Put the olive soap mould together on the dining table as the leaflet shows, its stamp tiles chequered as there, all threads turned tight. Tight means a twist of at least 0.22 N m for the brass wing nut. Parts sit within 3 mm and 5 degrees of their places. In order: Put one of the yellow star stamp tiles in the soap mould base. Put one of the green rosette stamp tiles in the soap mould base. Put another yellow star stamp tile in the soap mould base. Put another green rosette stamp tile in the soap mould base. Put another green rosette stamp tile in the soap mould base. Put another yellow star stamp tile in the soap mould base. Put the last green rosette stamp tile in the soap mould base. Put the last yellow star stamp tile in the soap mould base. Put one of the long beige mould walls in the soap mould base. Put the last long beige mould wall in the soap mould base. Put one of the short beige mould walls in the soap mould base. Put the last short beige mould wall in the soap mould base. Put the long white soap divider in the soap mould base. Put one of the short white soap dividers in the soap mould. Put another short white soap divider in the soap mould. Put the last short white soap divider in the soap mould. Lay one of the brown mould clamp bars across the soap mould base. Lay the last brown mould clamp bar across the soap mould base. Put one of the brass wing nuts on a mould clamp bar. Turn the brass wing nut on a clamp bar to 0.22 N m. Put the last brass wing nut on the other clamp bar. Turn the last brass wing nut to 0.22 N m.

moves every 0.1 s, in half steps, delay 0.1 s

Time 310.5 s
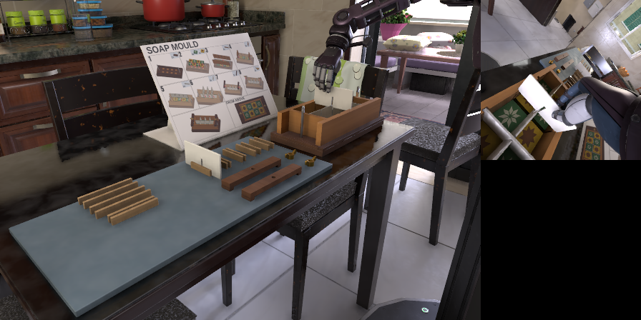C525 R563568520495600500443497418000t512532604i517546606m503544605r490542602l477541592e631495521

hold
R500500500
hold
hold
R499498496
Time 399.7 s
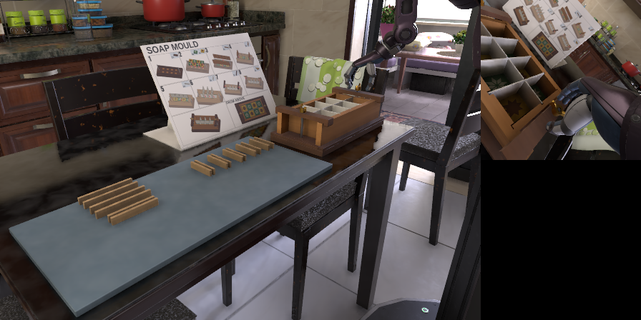C525 R592573544494600502411494546044t513511605i518567605m503568605r490568602l477570592e607467519

R459494489496500487500
R453494489497494488500
R459496493499488496500
R465498508500486500500
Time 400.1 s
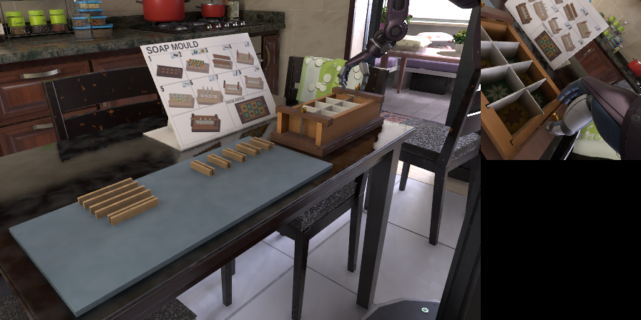C525 R586572542500600500410500544044t513511605i518567605m503568605r490568602l477570592e604464518

R470500519501486502500
R481500526500488500500t500504500
R492500529500488500500
R506500529501486502500t498506499
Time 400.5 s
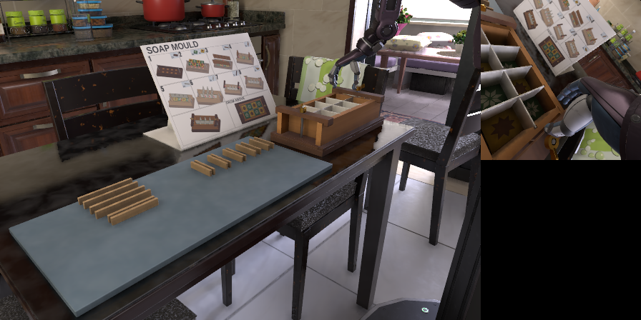C525 R580572546500600500406501534047t514508605i518567605m503568605r490568602l477570592e602466519

R520500526501486502500
R531500512500486500500
R537500500501486498500t496501500
R535500486502486499500t496498500
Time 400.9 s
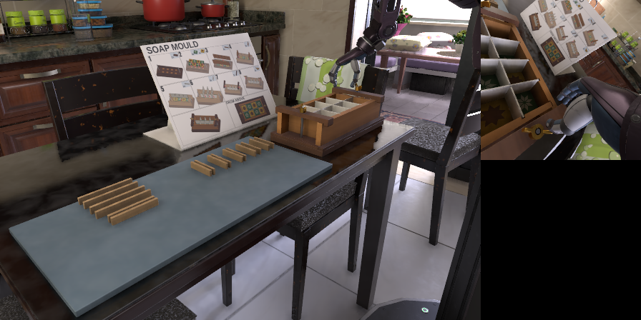C525 R583572551500600500403500526040t515515604i518567605m503568605r490568602l477570592e602468520

R530500473500486500500t497496501
R519500463500486500500t498494501
R507500459500486500500t500494501
R492500459500488500500t502495500
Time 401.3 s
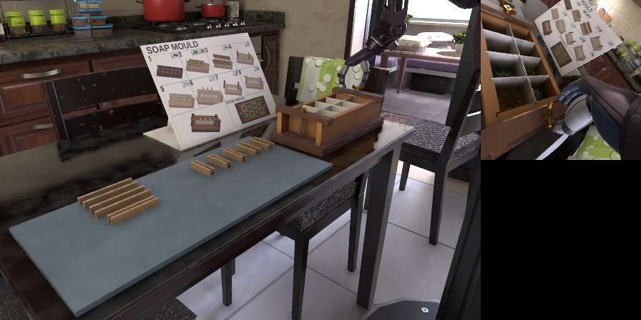C525 R589572547500600500401500516041t509514604i518567605m503568605r490568602l477570592e603468520

R479498462500488500500t503496500
R469498471500486500500t505497500
R462500484500486500500t506500501
R463500500500488500500t506502501
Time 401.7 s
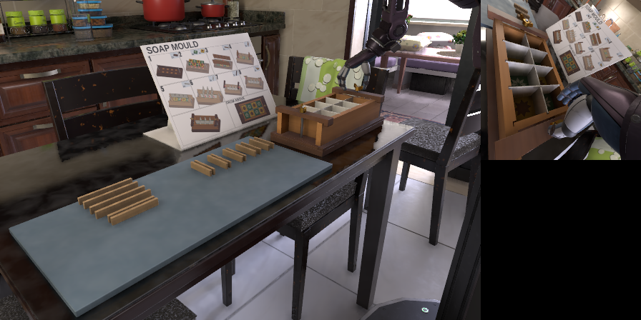C525 R586572540500600500400500506048t509507604i518567605m503568605r490568602l477570592e603466519

R467500514500488500500t505505500
R476500524500486500500t502507500
R487500529500486500500t500508500
R504500530500486500500t498508500
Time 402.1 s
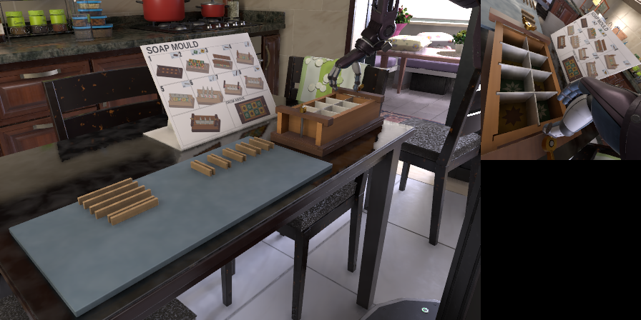C525 R580572543500600500400500494048t517507605i518567605m503568605r490568602l477570592e599469519

R517498529500486500500t496506500
R528500519500486500500t495504500
R536500508500488500500t494501500
R537500491500486500500t494498500
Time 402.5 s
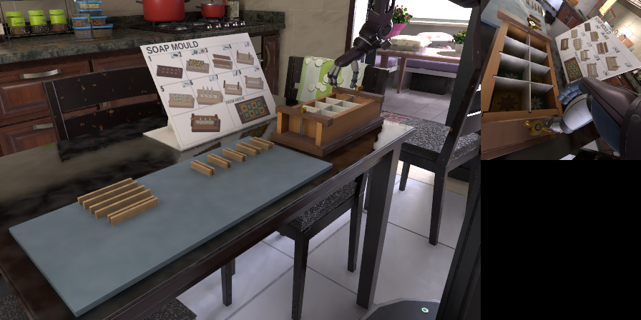C525 R582572547500600500401500485039t516516605i518567605m504568605r490568602l477570592e598472520

R535500477502486499500t495495500
R526500468502486499500t498493500
R516500460500486500500t500492500
R500498456500486500500t502493500
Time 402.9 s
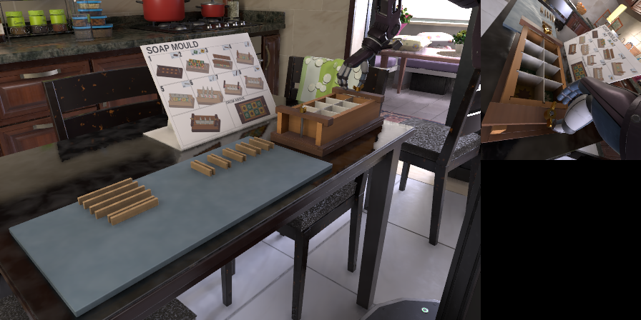C525 R590572543500600500403500474040t508515604i518567605m504568605r490568602l477570592e599471520

R485498461500488500500t504495500
R472498468500488500500t506498500
R465500479498486501500t507501500
R463500494498486501500
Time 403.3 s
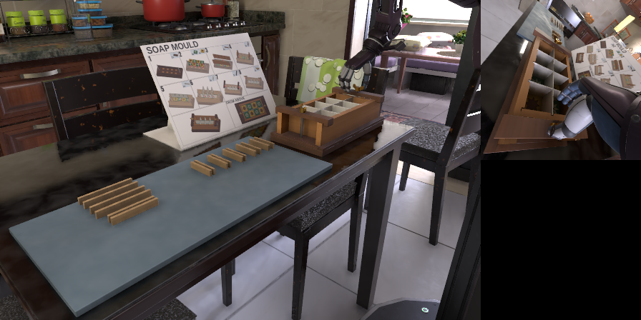C525 R587572537500600501406500466050t509506604i518567605m503568605r490568602l477570592e599469520

R465500508500488500500t504506500
R474500520500488500500t501508500
R486500529500486500500t499508500
R499498532500486500500t497507500
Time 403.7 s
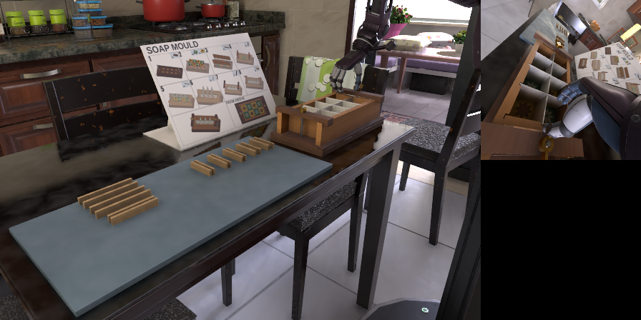C525 R581572538500600500410500457048t517507604i518567605m504568605r490568602l477570592e596471520

R511500530502486499500t495505500
R526500524502486499500t494502501
R535500513500486500500t493499501
R539500499500486500500t494496501
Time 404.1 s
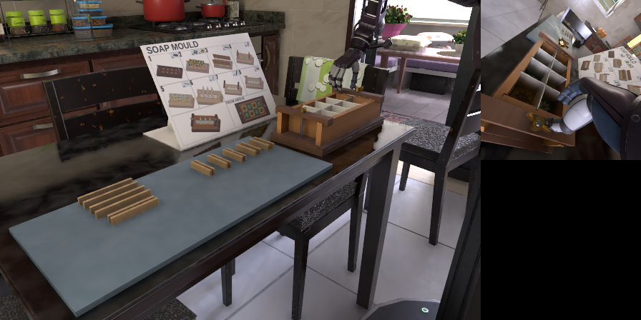C525 R584572545500600500415500447038t515517604i518567605m503568605r490568602l477570592e595476521

R537500485500486500500t496494500
R532500472500486500500t499493500
R521500463502488499500t502493500
R505498459500488500500t504494500
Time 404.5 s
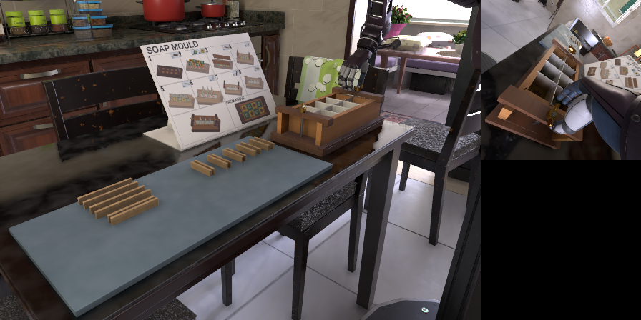C525 R590573542500600500421500439041t507514604i518567605m504568605r490568602l477570592e595476521

R492498459500486500500t506497500
R480498466500486500500t507500500
R470500475500488500500t506503500
R464500490500488500500t505506500
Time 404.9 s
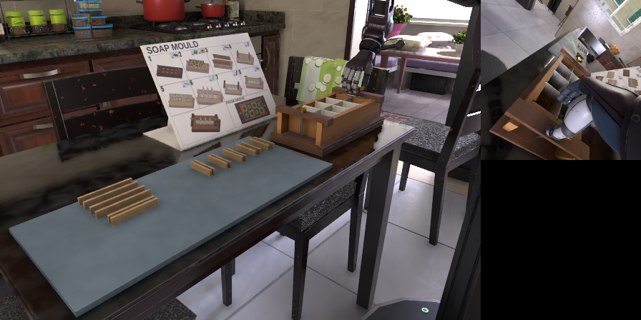C525 R590573535500600500427500432050t511505604i518567605m503568605r490568602l477570592e595472520

R463500502500486500500t502508500
R471500517500486500500t500509500
R481498526500486500500t497508500
R492500531500486500500t496506500
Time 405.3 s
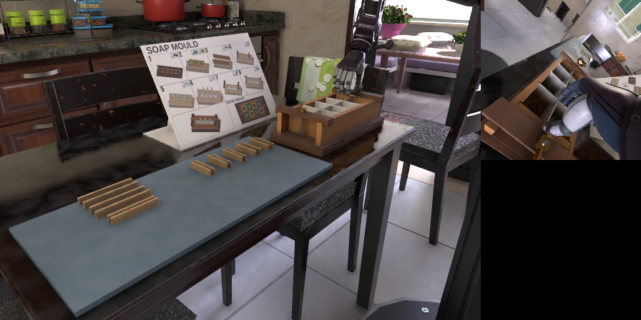C525 R583573536500600500435500424044t518511604i518567605m503568605r490568602l477570592e592474520

R507500533500486500500t494503500
R522500527500486500500t494499500
R532500518500486500500t495496500
R538502503500486500500t496494501
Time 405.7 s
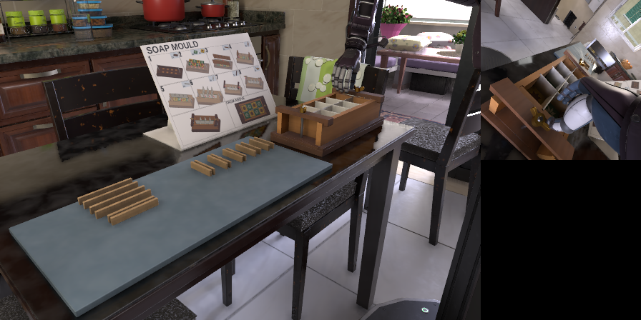C525 R585573542500600500443500418037t513518604i518567605m503568605r490568602l477570592e592479521

R539500491500488500500t498493501
R535500475500488500500t501493501
R525498466502486499500t503494500
R512498461502486499500t505496500
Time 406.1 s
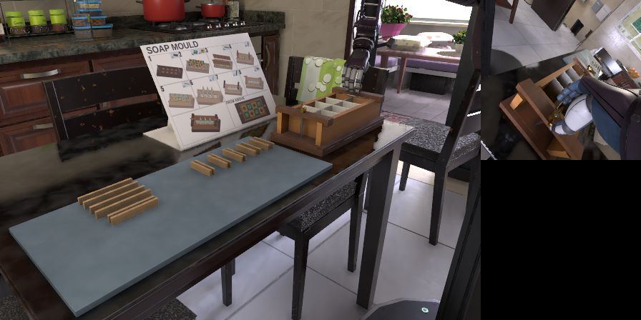C525 R593573540500600500452500413044t507511605i518567605m504568605r490568602l477570592e592477521

R500498465500488500500t506499500
R500498492498492501500t506502500
R505498524t504500500i500496500m500495500r500495500l500495500
R507498538t501500500
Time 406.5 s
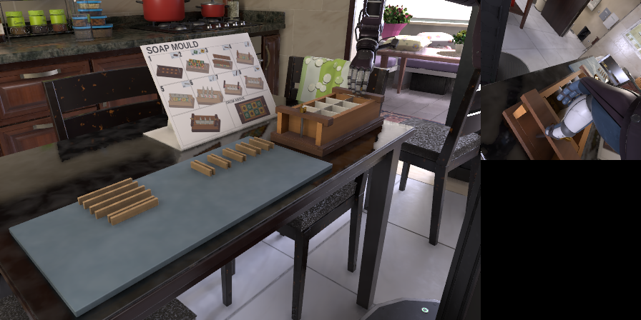C525 R594573537500600500458500409048t513507604i518567605m504568605r490568602l477570592e592477521

R503498532t500501500i500499500m500498500
R501500516t500511500i499497500
Rt499505500i500499500m500499500
R499498498t499506500
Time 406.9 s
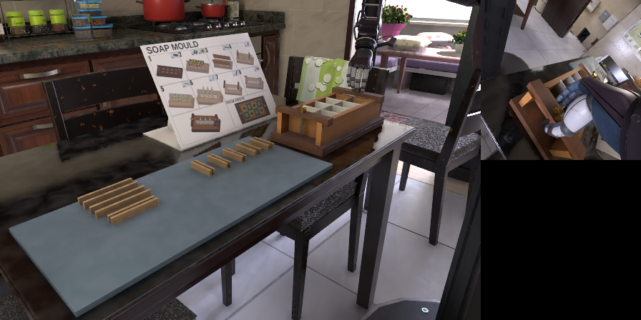C525 R595573542500600499458499409043t513509604i518564605m504564605r490563602l477565592e592480522

Rt500507499i500497500m500498500
Rt500505500i500496500m500496500r500495500l500495500
Rt500504500i500496500m500496500
Rt500503500i500496500m500496500r500495500l500495500
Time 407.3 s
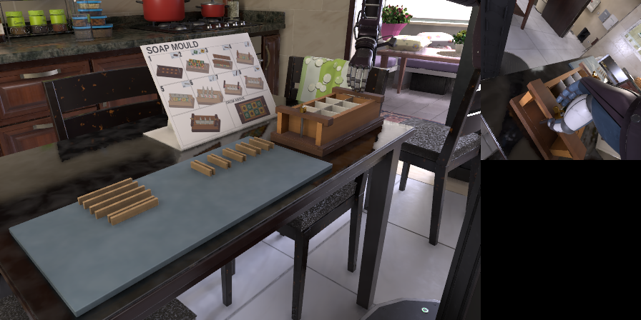C525 R595573543500600500458499409031t513518604i518560605m504562605r490562602l477564592e592480522

Rt500504500i500496500m500496500r500495500l500495500
Rt500504500i500496500m500496500r500495500l500495500
Rt500504500i500496500m500496500r500495500l500495500
Rt500504500i500495500m500496500r500495500l500494500
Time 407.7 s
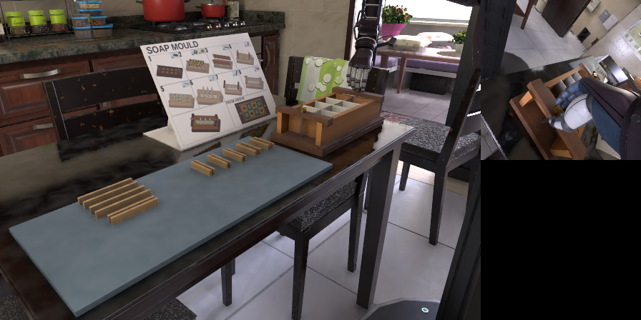C525 R595573543500600500458499409021t513522604i518555605m504556605r490554602l477556592e592480522

Rt500504500i500495500m500496500r500495500l500494500
Rt500504500i500495500m500496500r500495500l500494500
Rt500504500i500495500m500496500r500495500l500494500
Rt500504500i500495500m500501500r500495500l501494500
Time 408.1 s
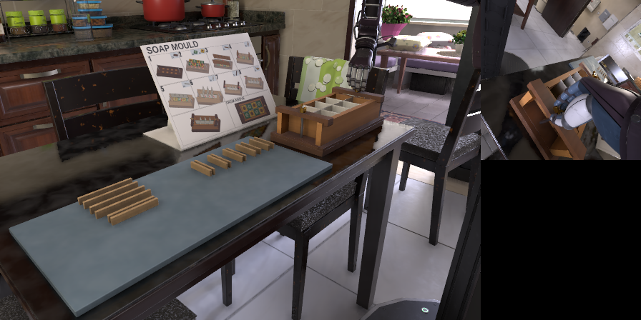C525 R595573543500600500458499409013t513526604i518550605m504552605r490549602l476550592e592480522

Rt500504500i500495500m500501500r500495500
Rt500504500i500496500r500500499
Rt499505500i500500499r500501499
Rt499505500
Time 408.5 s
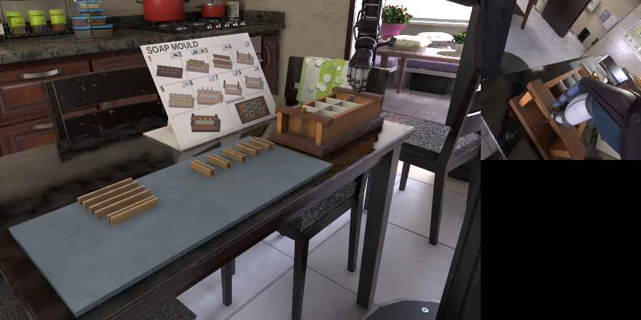C525 R595573542500600500458499409006t513531605i518546606m504552605r489545602l477544592e592480522

Rt499505500
Rt500507497i499493498m500498499
Rt502518492i499486496m500494498r500498499
Rt503528484i498481492m500491496r501496499
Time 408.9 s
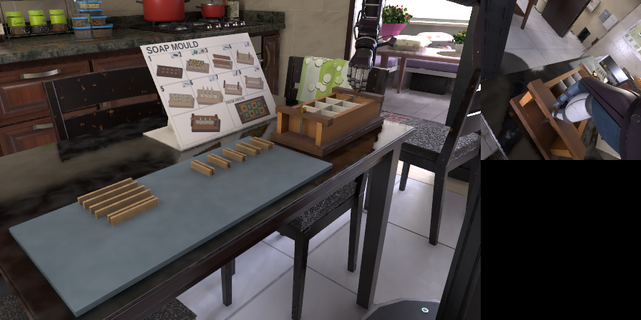C525 R595573543500600500458500409004t513533605i518547606m504552605r489547602l477544592e592480522

Rt504529483i498481491m500491496
R499498496502506499500t503526486i497482492m500492497
R496498495502538499500t501521491i497485494m500494498r500498499
R493500491500574500500
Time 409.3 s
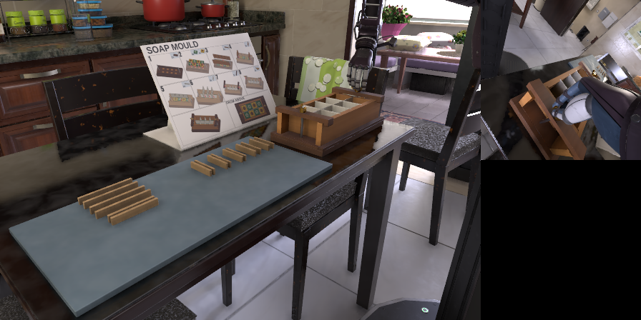C525 R595573542500600500448500414002t514534604i517545606m503551605r490545602l477544592e593479522

R493500491500592500500t502521490
R492498494500594500500t502523489i502485493
R490500495500594500500t503526487i502483492m501493497
R489500497500594500500t502524488i502484492
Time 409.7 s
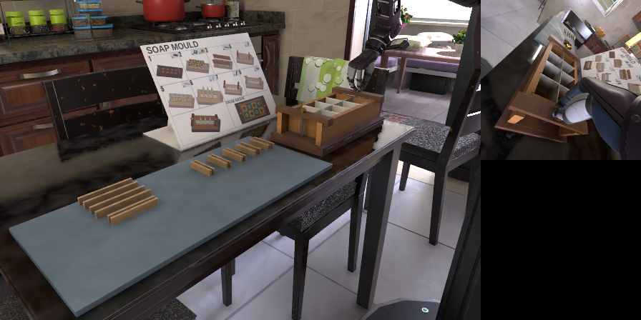C525 R593573541500600500409500458001t513534604i516545606m503551605r490545601l477544592e596475521

R489498497500592500500t502523489i499485493m500494497
R489498497500592500500t502522490i499487495
R489498499500590500500i498488495
R490498501500584500500t503524489i496491496m500494498
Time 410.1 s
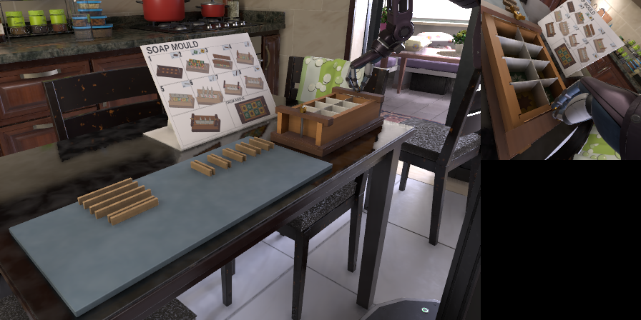C525 R591573541500600500406500533002t511532605i519542605m503552605r489547602l477544592e602466519

R491500505500580500500t505525488
R491500507500576500500t507529486i499489495m501492497r501494497
R493500506500570500500t508532483m500491496r501493497
R496500507502562499500t509533482i499490495
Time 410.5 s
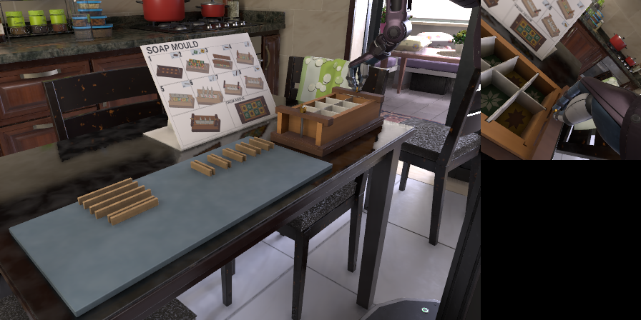C525 R590573541500600499433500574002t509531605i516541604m504552606r489550603l477544592e602464518

R496500507502558499500t511533482r501491496
R498498509502554499500e457500494
R498498509502544499500t514534482i502493497e423506487
R500498508502534499500e391516477
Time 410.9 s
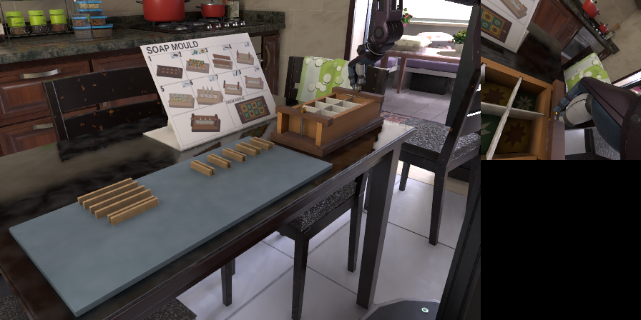C525 R589573542500600499467501594003t506530605i515538603m503553606r490553603l477544592e594463516

R500498506502532501500t515536481i501497499r500490496e381528470
R502498506502532501500t516536481i500499500e388536464
R502500506500530500500e402538462
R504500505500520500500t518536480i500500499m501489495r500488495
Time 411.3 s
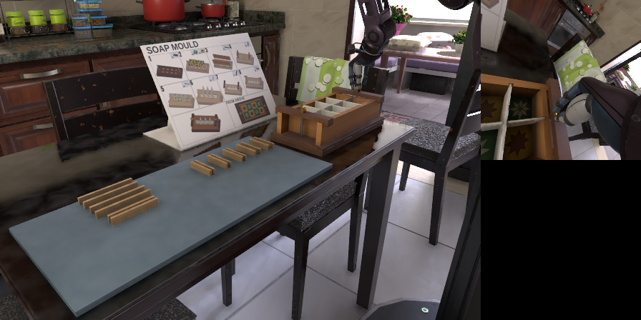C525 R588573543500600499490501599003t506530605i517536603m503553606r490555603l477544592e567470508

Rr500488495e479512492
Rt519536480r500488495
Ri500500501r500489495
Rt514529487m500491496r500492498
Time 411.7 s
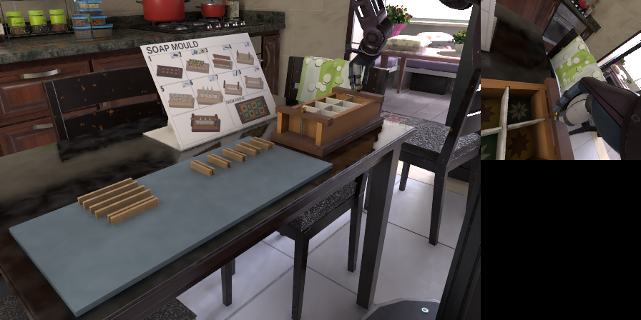C525 R589573543500600499493501600003t506530605i517537602m504553606r490555603l477544592e564471507

Rt506510498i500500499m500497499r500497499
Rt500499500i500502500m500501500r500501500l500501500
Rt500497500i500504500m500503500r500503500l500504500
Rt500496499i500505500m500505500r500505500l500505500
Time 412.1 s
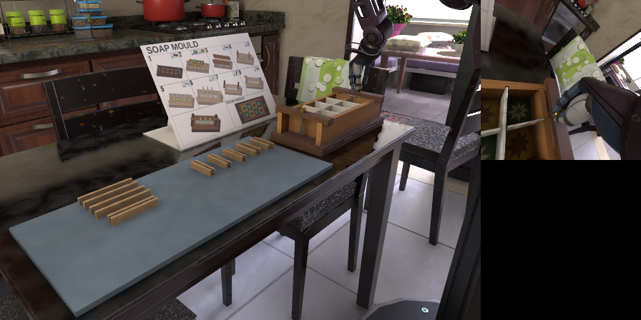C525 R589573543500600499493501600007t506527605i517538603m504554606r491556603l477544592e564471507

Rt504485499i501519502m500513500r500511500l499517500
Rt506485499m499509500r499511499l500516500
Rt505492500i500516502m499503500r499505499
Rt503499500i500508500m499498499r499497500l500506499
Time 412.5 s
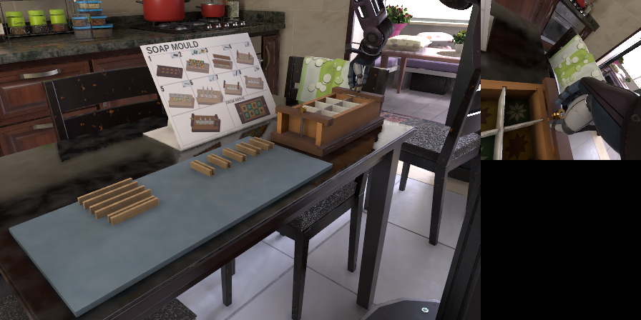C525 R589573544500600500494500600034t510514604i518556605m504565606r490567602l477561592e564471507

Rt501502500l500503500
Rt501502500i500502500r500497500
hold
hold
R499482498
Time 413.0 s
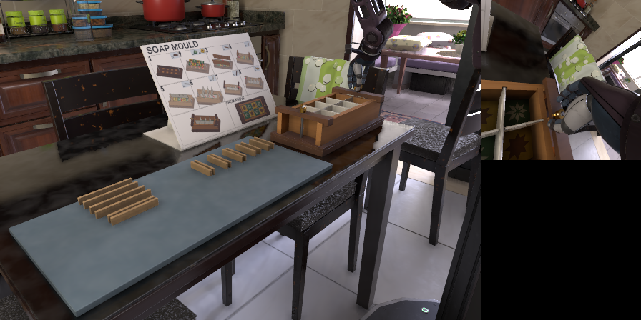C525 R589573544500600500494500600034t512516604i518562605m503563605r490563602l477565592e564471507

R499462498t500494500i500507500m500506500r500506500l500506500
R501440496t500482500i500519500m500517500r500515501l500517497
R504426493t501477499i500525499m500524500r500521501l500520494
R516426483t501481499m500519500r500517500l500514494
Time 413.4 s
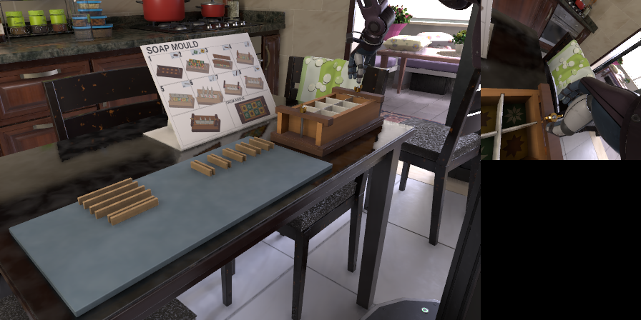C525 R589561543500600500494500600066t512501605i518580606m503578605r490578603l477581589e564461501

R527432471t500489499m500511500r500511499l500507496
R534440465r500506499
R534444465i500501500l499504498
R525458472t500499500
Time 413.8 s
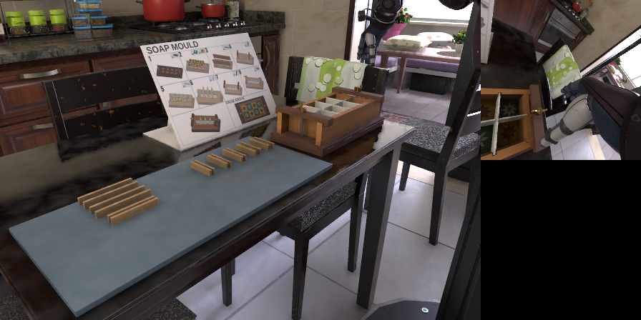C525 R595549538500600500494500600081t513490603i518589604m503589605r490589603l477585587e566452496

R514474483
R506490492
hold
hold
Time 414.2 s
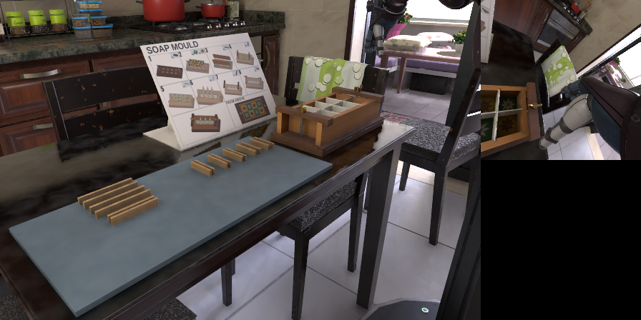C525 R598544535500600500494500600081t513489603i518589604m503589606r489590602l477588586e568447493

hold
hold
hold
hold
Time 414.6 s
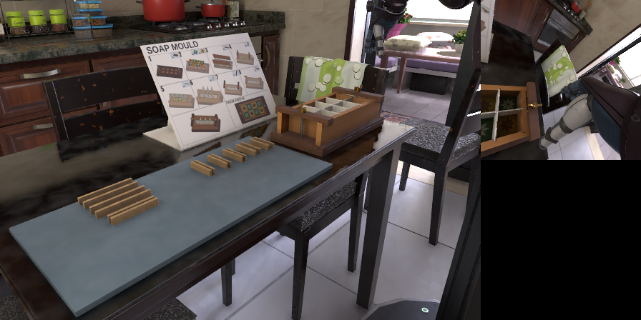C525 R598545535500600500494500600081t513489603i518589604m503589606r489590602l477588586e568447493

hold
hold
hold
hold
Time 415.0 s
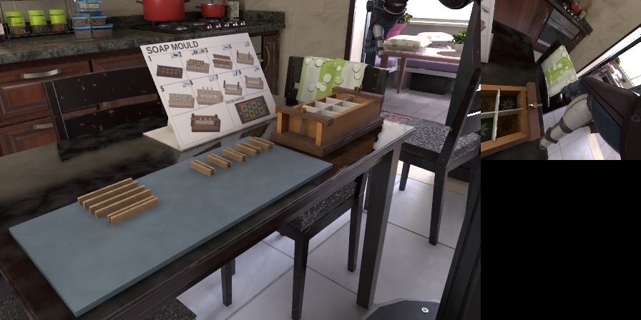C525 R598545535500600500494500600081t513489603i518589604m503589606r489590602l477588586e568447493

done
